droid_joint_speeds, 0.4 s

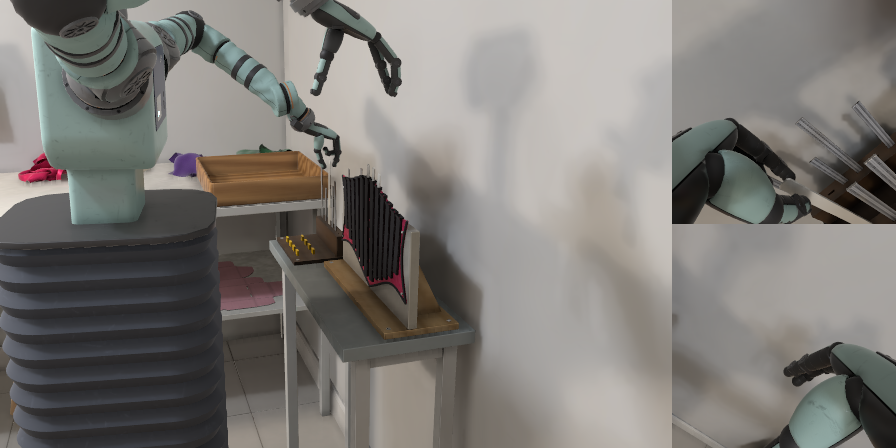R joints 134 113 -108 132 -114 85 -159, 359 -334 483, 0 0 -100, 100 0 0, 81, tips 13 -10 103, 18 89 104, 3 90 105. L joints 48 97 -76 114 45 -42 93, 433 457 211, 9 3 -100, -97 -25 -9, 6, tips 12 -26 105, 13 -53 105, 6 -36 62. Torso joints 361. Base. Camera 201 -1249 581, 14 95 -29, 99 -15 0

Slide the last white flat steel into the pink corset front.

[0.00, 0.00, 0.00, 0.00, 0.00, 0.00, 0.00, 0.00, 0.000, 0.000, 0.000, 0.000, 0.000, 0.000, 0.000, 0.000, 0.000, 0.00, 0.00, 0.00, 0.00, 0.00, 0.00, 0.00, 1.00, 0.000, -0.016, 0.000, 0.004, 0.016, 0.001, 0.000, 0.000, 0.000, 0.000, 0.000, 0.000, 0.000]
